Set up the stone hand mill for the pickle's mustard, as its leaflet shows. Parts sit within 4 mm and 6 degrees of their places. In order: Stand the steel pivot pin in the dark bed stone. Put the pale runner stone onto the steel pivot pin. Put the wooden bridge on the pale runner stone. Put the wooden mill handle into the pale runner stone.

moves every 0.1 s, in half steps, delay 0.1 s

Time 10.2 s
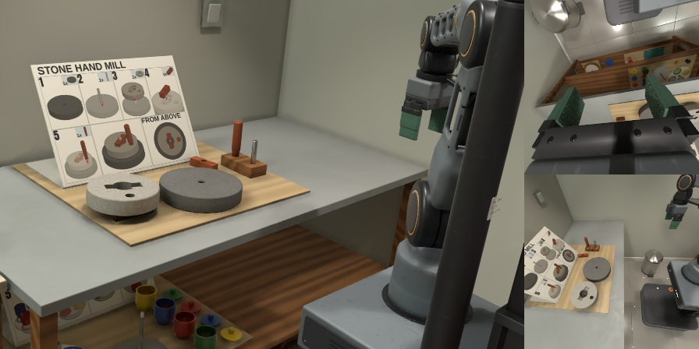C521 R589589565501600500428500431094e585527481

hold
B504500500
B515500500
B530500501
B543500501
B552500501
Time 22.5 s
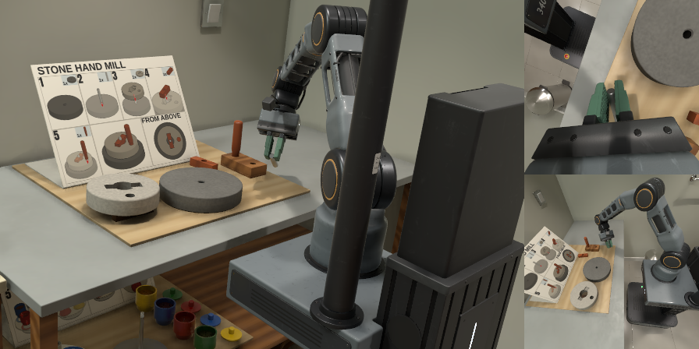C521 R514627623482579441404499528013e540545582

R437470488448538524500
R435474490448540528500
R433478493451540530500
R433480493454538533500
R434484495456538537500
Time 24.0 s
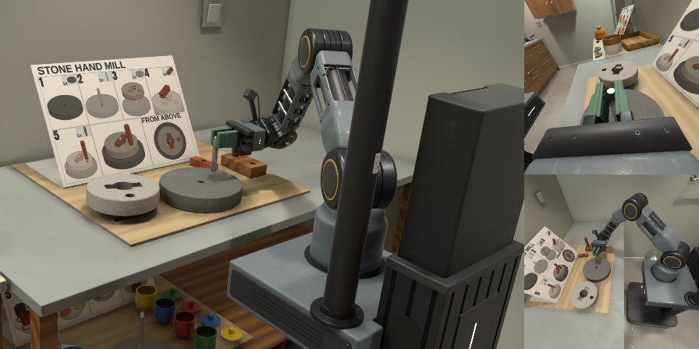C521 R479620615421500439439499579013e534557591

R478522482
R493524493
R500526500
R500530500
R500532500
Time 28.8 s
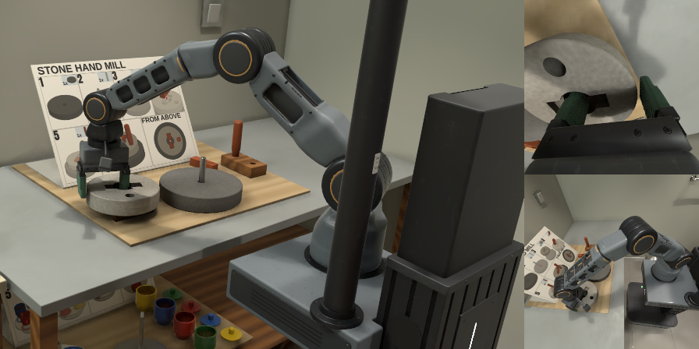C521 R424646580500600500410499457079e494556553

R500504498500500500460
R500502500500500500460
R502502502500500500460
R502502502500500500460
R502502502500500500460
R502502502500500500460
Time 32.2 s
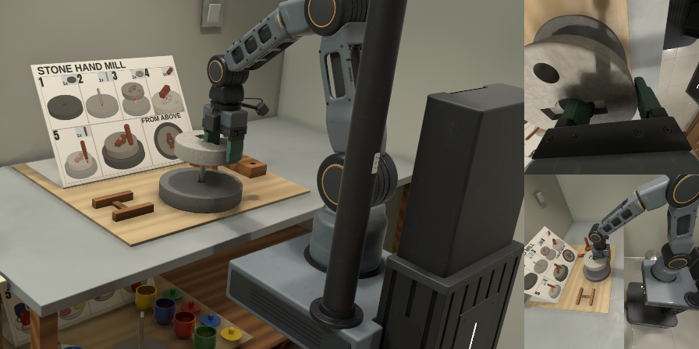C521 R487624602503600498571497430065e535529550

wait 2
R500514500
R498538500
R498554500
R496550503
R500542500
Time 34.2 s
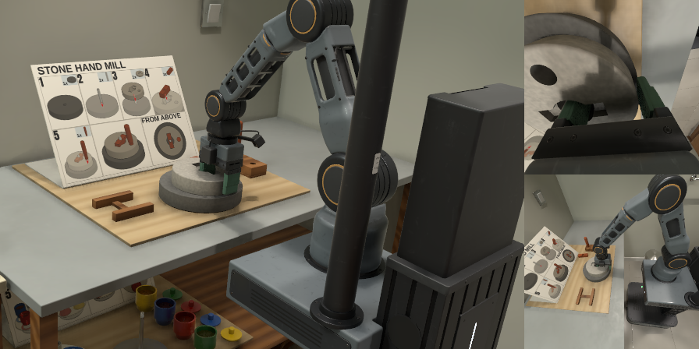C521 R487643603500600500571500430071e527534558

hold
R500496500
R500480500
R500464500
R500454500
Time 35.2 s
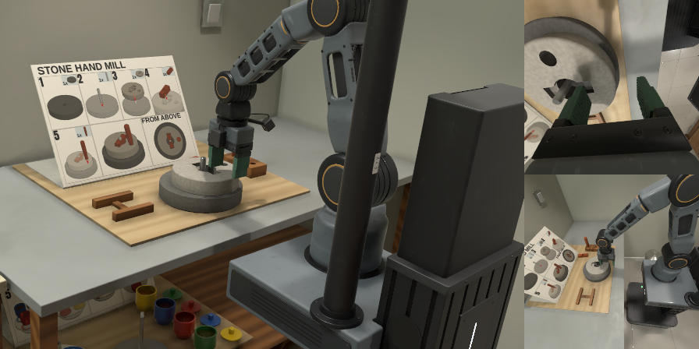C521 R494631595500600500571500430071e539528546

R550518452
R534534465
R517544482
R506544497
R498528502
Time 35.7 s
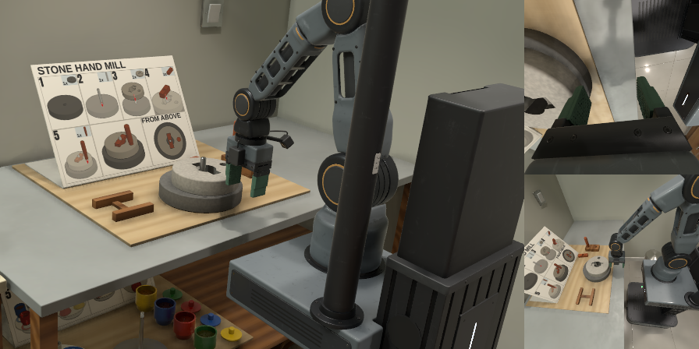C521 R502639587500600500571500430071e540527544

hold
hold
hold
R500500510500492500500
R498500521500484500500
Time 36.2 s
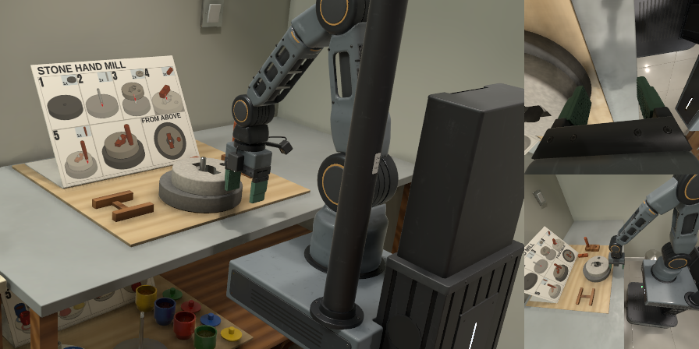C521 R502640588500600500573500431071e539527546

R492500522
R489500516500496500500
R485500515
R486500513
R491500508
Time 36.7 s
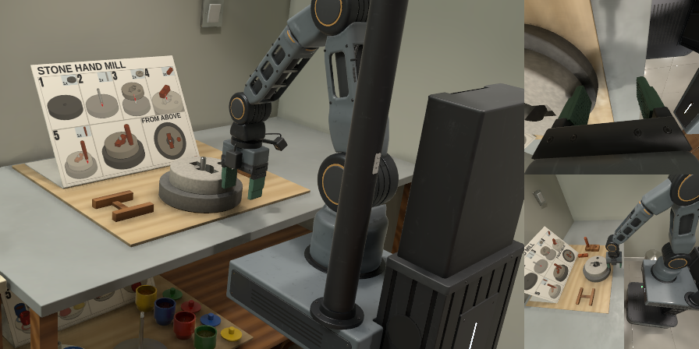C521 R500640592500600500576499435070e537528549

hold
hold
hold
R504500497
R509494494500502500500
R507466503500512500500
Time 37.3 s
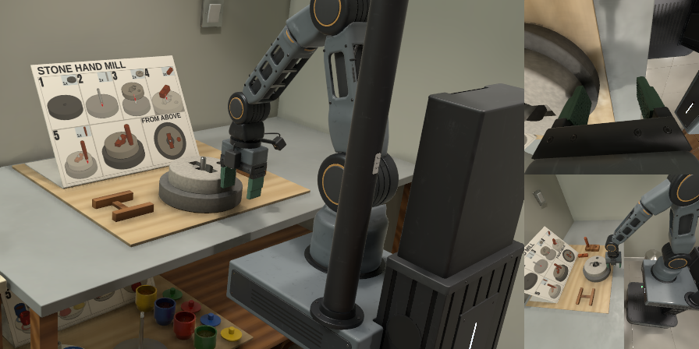C521 R500640592500600500576500435071e538528548

R496442521500524500500
R480446555500538500500
R467466584500550500473
R462482597500556500500
R462490599500556500500
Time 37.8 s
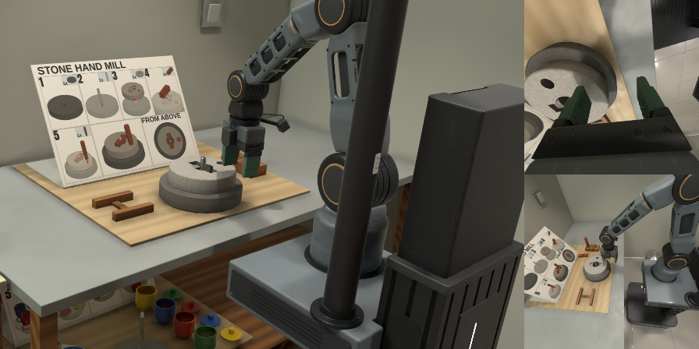C521 R496629605500600500552500414071e536530553

R462496599500556500500
R461502601500556500500
R463506601500556500500
R462512599500556500500
R462520599500556500500
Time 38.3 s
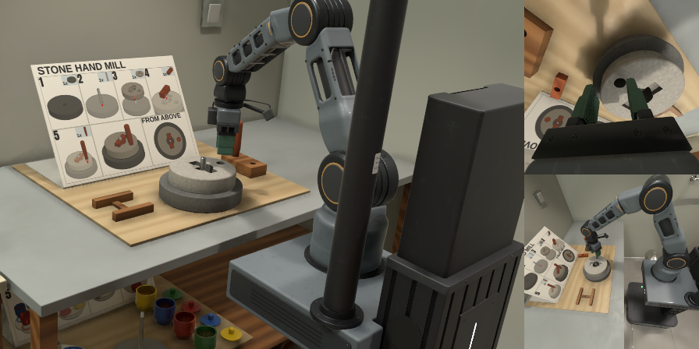C521 R486629632501600499502499400044e526542572

R462526599502556500500
R462532597502556502500
R463536591500556502500
R470536577500546502500
R477532560502532500500
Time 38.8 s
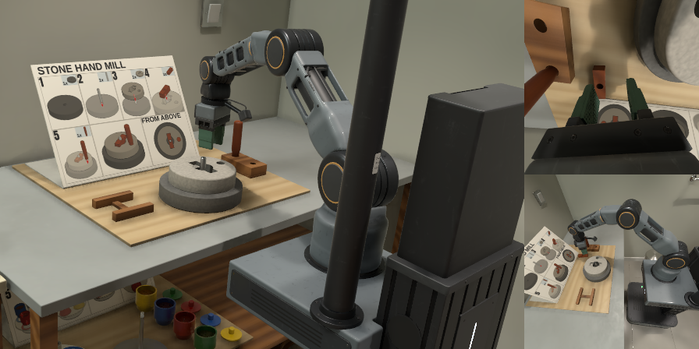C521 R476637657500600499452499412044e517565589

R488520533502516500500
hold
hold
hold
R498500500
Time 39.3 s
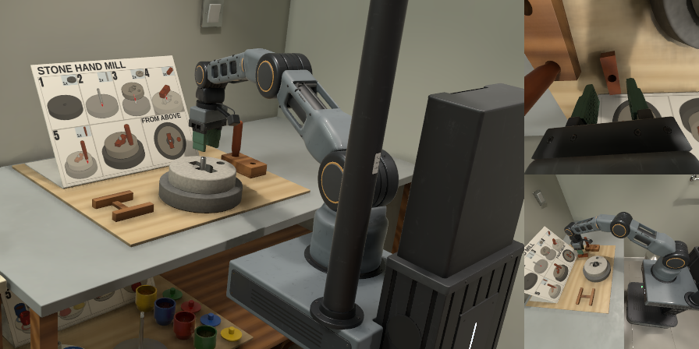C521 R474640663500600500443500418044e516571592

hold
R498514500500502500500
R496540503
R496554503500502502500
R498546502
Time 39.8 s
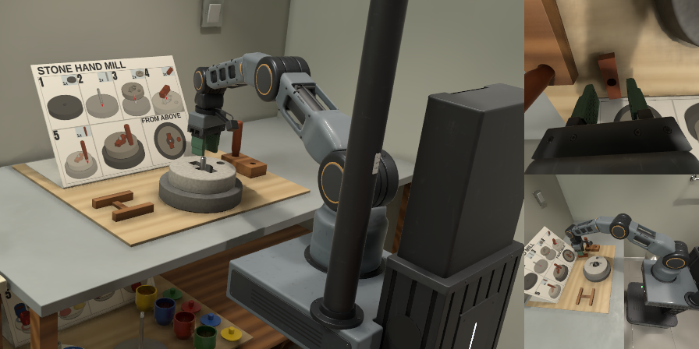C521 R473647664500600500442500419044e515574594

R500528502502500500495
R500516500
R500508498500500500460
R500504500500500500460
R500502500500500500460
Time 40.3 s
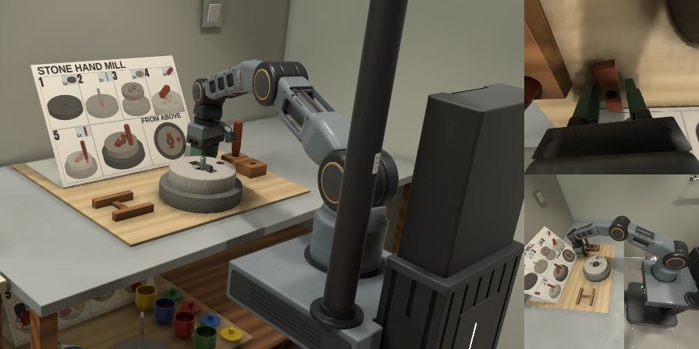C521 R474652664500600500442500419032e514576594

R500500500
hold
hold
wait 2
R501468494
R501436484500502500500
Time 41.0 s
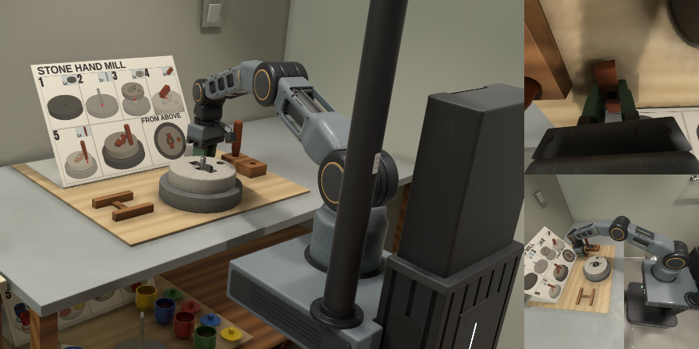C521 R474652664500600500442500419023e515575594

R502420457500506500500
R503424434500508500500
R504426418498508500500
R504434407498508498500
R503448402498508498500
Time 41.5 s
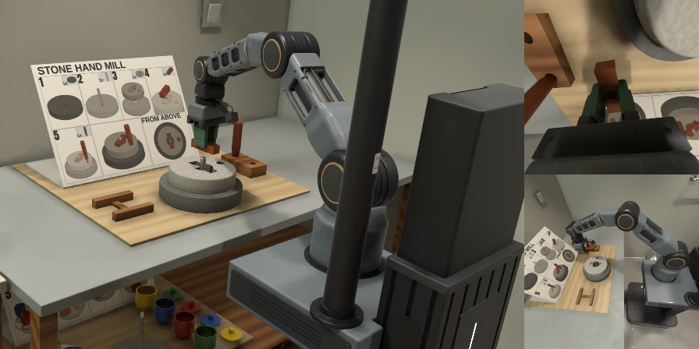C521 R474631649499600501437500422023e519552580

R504460395498508500500
R505472391498508500500
R505484391500508498500
R504492405500508498500
R504498426498506500500
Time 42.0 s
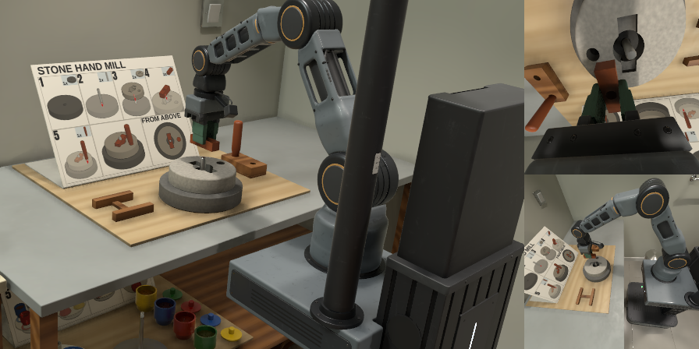C521 R475623621500600501432501427023e526536561

R502500459
R499500486
hold
hold
R502516502
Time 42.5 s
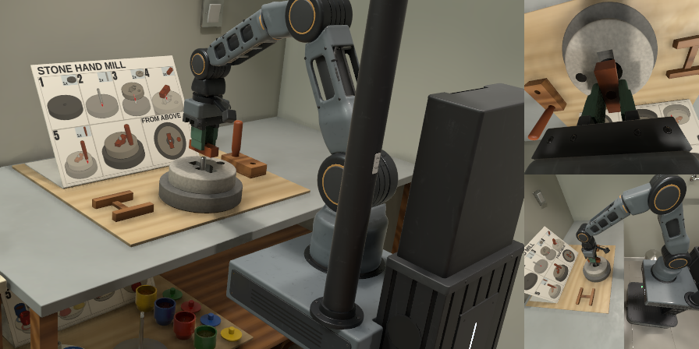C521 R475623613500600500430500428023e527534558

R503530504
R503536504
R500532502500502500500
R500528500
R500524500
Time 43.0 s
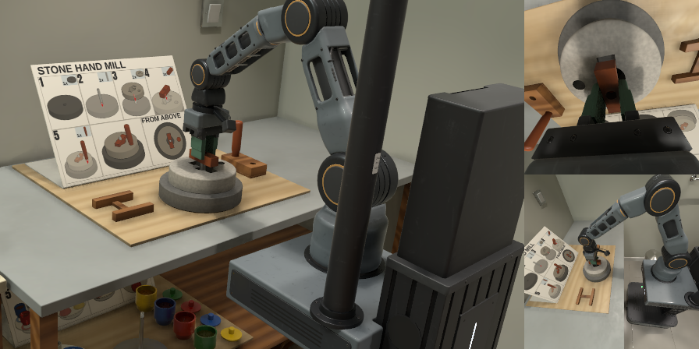C521 R476631614500600500430500429023e525536561

R502522500
R500520500
R500512500
hold
hold
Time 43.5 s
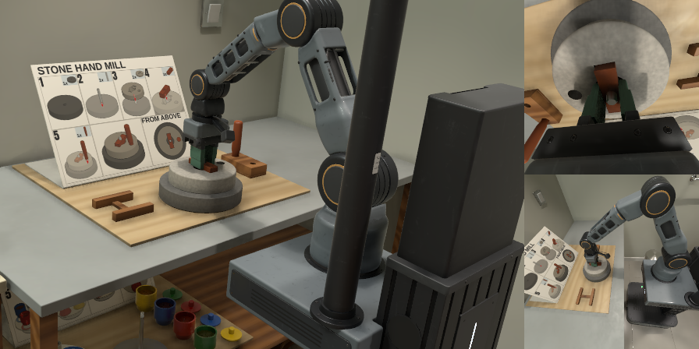C521 R476635614500600500430500429023e523537562

R500502500500500500510
R500502500500500500509
hold
hold
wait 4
R500474500500500500514
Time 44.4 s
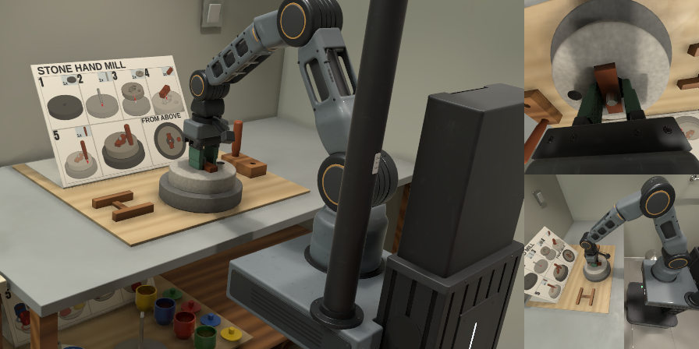C521 R476635614500600500430500429032e523537562

R501448506
R510432531
R520432559
R528442582
R532456594500502498500
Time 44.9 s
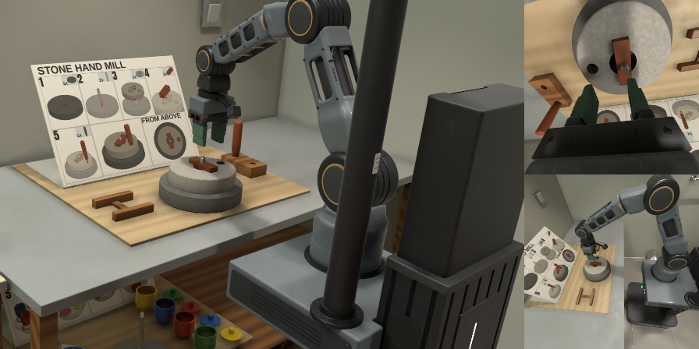C521 R480619625499600500430500429046e527536563

R534472601
R532484604500502500500
R534494603
R535500605
R535510607502502500500
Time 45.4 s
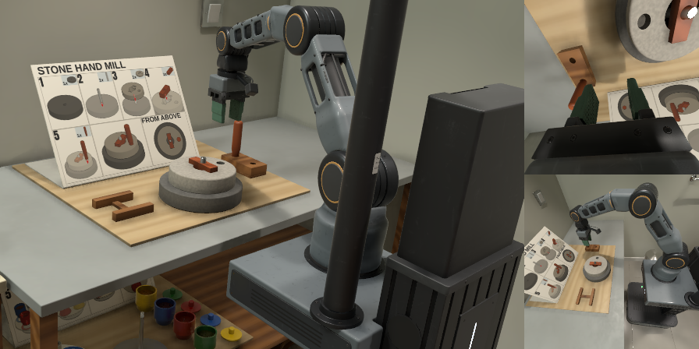C521 R489615652500600499428500430046e527547579

R534516603
R529516588
R522514569
R512510538
R505504513
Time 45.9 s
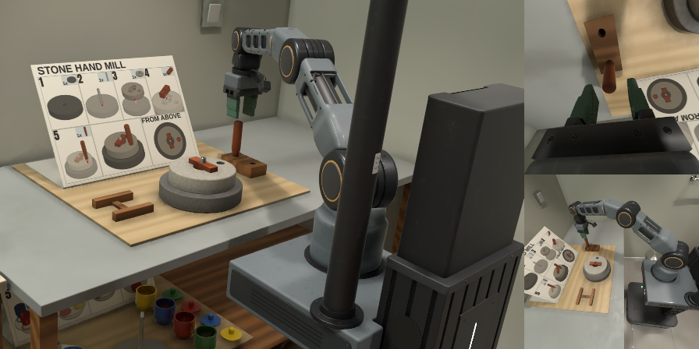C521 R496619673500600500428500431046e527564594

hold
R498500500500502500500
hold
hold
R493502505502498500500
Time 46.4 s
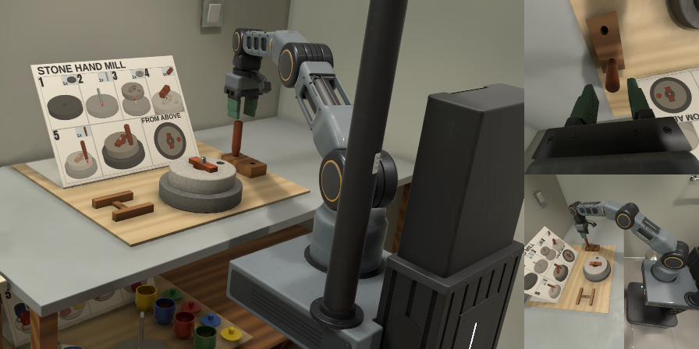C521 R496619673500600500427500432046e527565594

R490510510
R491532508
R496550503
R500554500
R500548500500500500488
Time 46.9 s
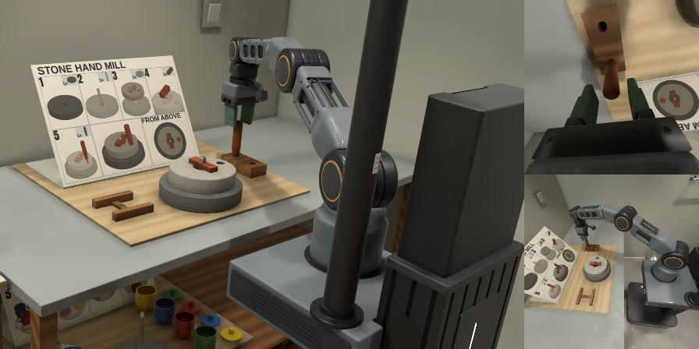C521 R494627674500600500428501431046e525569596

R500530502
R500512500500500500460
R500504500500500500460
R500504500500500500460
R500502500500500500465
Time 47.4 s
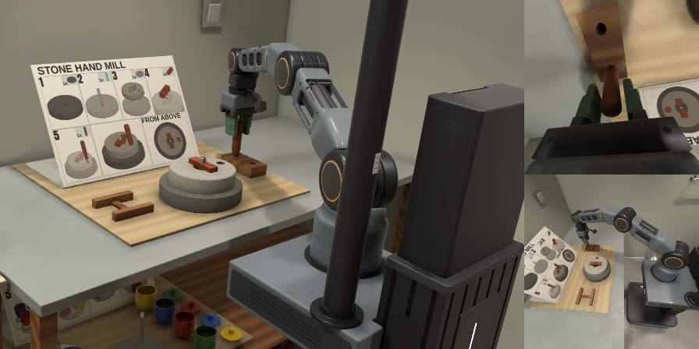C521 R494632675500600500428500431026e525570597

hold
hold
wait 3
R500464500
R499432494
R496420468
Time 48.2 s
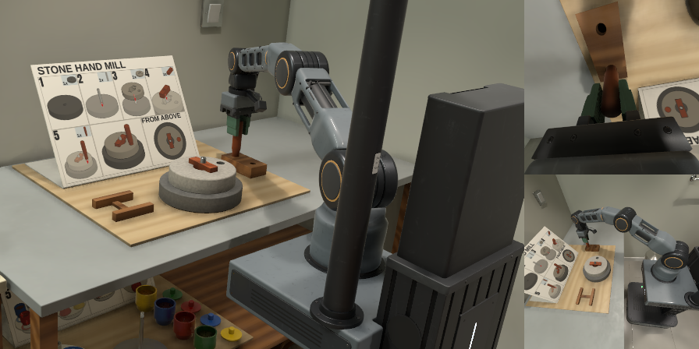C521 R494627675500600500428501431024e526568596

R490432437
R487446411
R484460397
R483470391
R483474391
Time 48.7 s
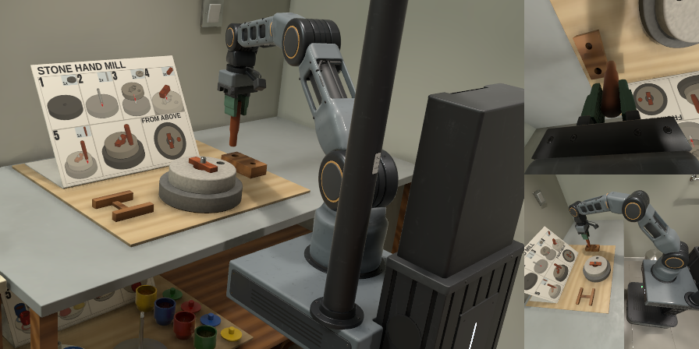C521 R491612654500600501428501431024e528545577

R483478391
R483482393
R486488405
R487494425
R492498459
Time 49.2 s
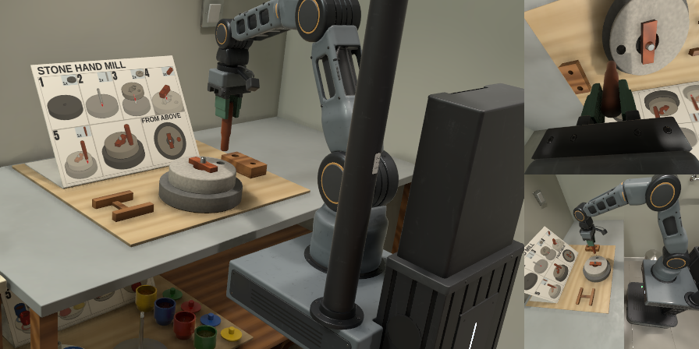C521 R487608627500600501428501431024e533533559

R497500486
hold
hold
R498516500
R498532500
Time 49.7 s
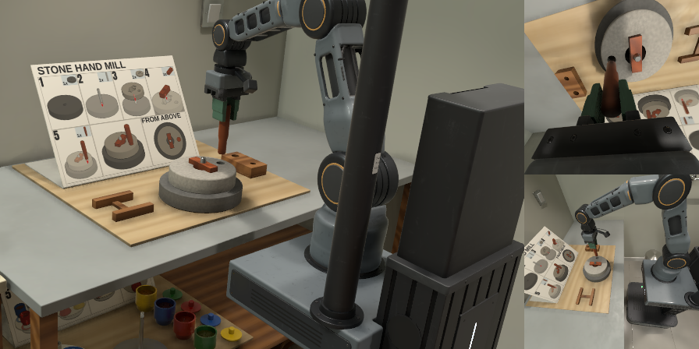C521 R486608624500600501428501431024e533532558

R498536500
R500528500
R500526500
R500530500
R500532500
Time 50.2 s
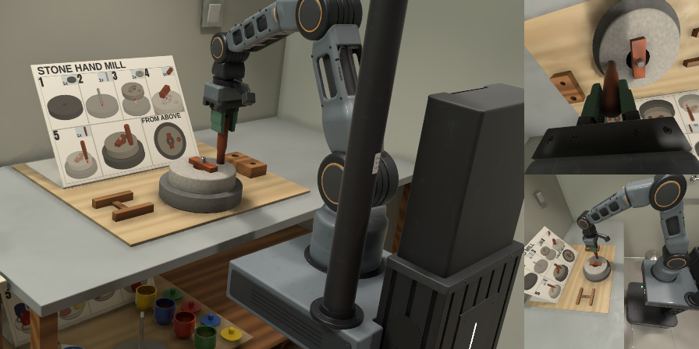C521 R486616624500600500428501431024e531534560

R500528500
R500518500
hold
hold
R500504500500500500512
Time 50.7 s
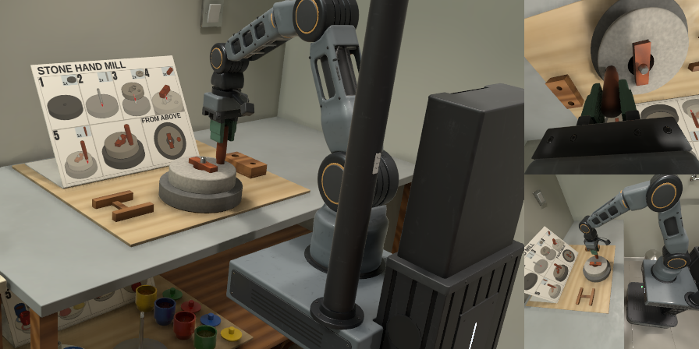C521 R486621624500600501428501431024e530534561

hold
hold
hold
hold
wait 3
R500458500500500500540
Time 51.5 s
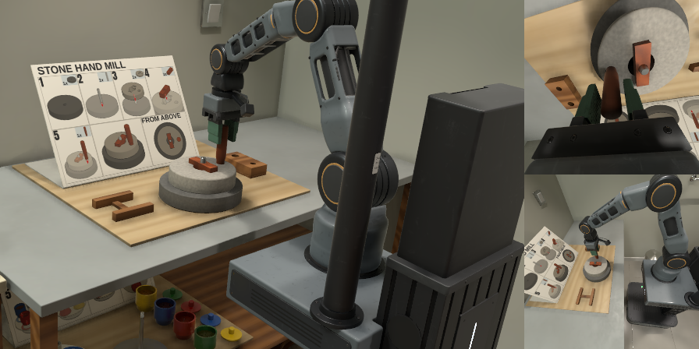C521 R486621623500600501428501431036e530534561

R499418496500500500540
R488416468500500500540
R474440438500500500540
R464460417500500500540
R460474410498500500536
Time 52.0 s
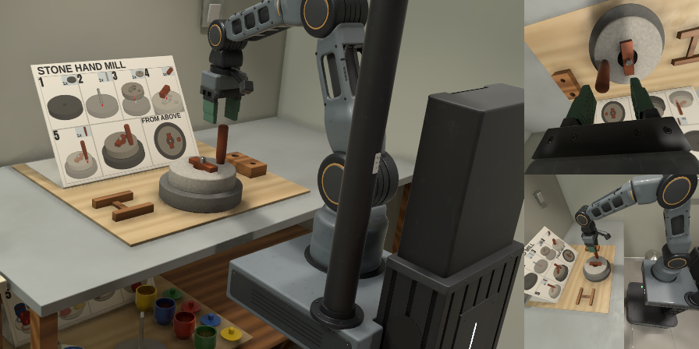C521 R482605615500600501428501431063e535530551

R459482406
R460486408
R466488421
R472492438
R483496467
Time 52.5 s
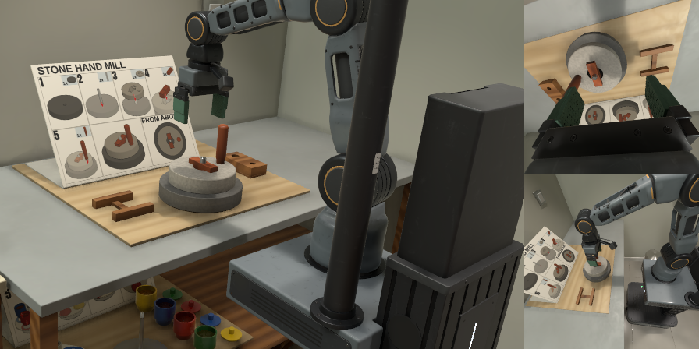C521 R472600592500600501428501431094e537527542

R496500489
hold
hold
hold
hold
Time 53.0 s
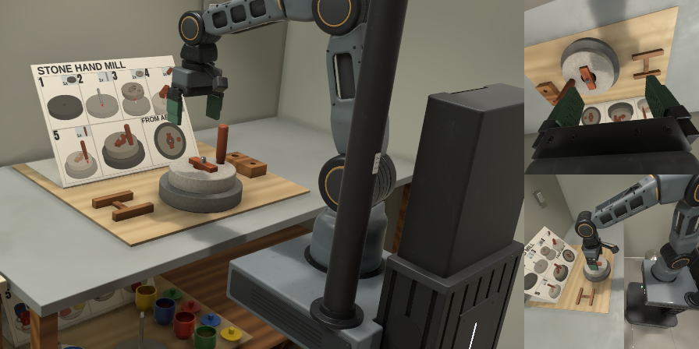C521 R471600589500600500428500431094e537527542

hold
hold
hold
hold
hold
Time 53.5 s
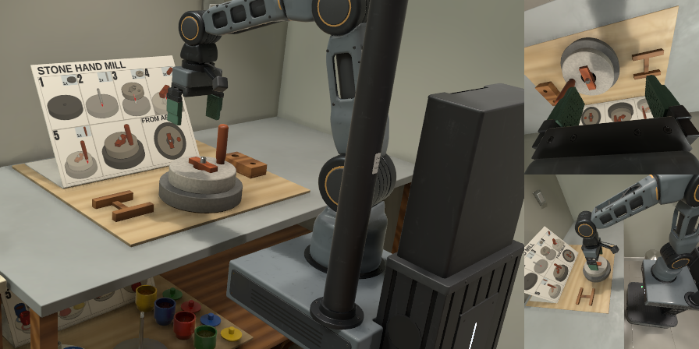C521 R471600589500600500428500431094e537527542

hold
hold
hold
hold
hold
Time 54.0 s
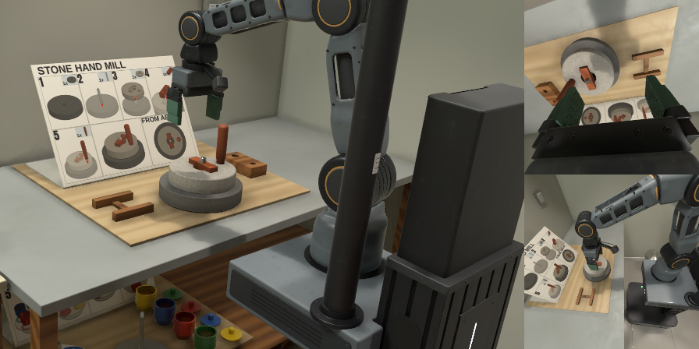C521 R471600589500600500428500431094e537527542

done
